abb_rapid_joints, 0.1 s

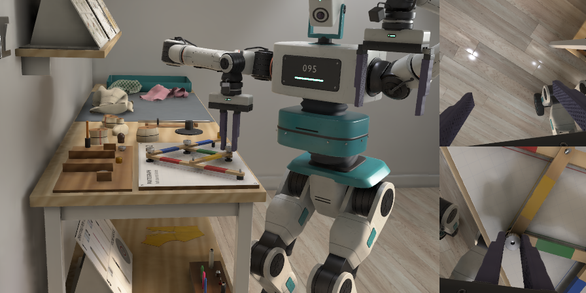R joints 100 50 -94 134 -83 88 65, 315 -169 58, 0 0 -100, 33 -94 0, 24. L joints -33 125 54 89 119 -105 27, 426 370 273, 0 0 -100, 0 -100 0, 128. Torso joints 217. Base. Camera 1542 821 452, -74 -62 -24, -65 76 3
T_ROB_R: MoveAbsJ [99.7,49.6,-94.4,133.8,-83.5,87.9,64.6], vmax, fine, tool0;
T_ROB_R: g_MoveTo 24.4;
T_ROB_L: MoveAbsJ [-32.8,124.7,54.4,88.6,119.3,-104.9,27.4], vmax, fine, tool0;
T_ROB_L: g_MoveTo 128.0;
Set_torso [216.9];
Set_base [0.0,0.0,0.0];

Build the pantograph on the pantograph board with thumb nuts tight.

T_ROB_R: MoveAbsJ [100.1,49.5,-95.1,134.1,-83.4,87.4,90.3], vmax, fine, tool0;
T_ROB_R: g_MoveTo 0.3;
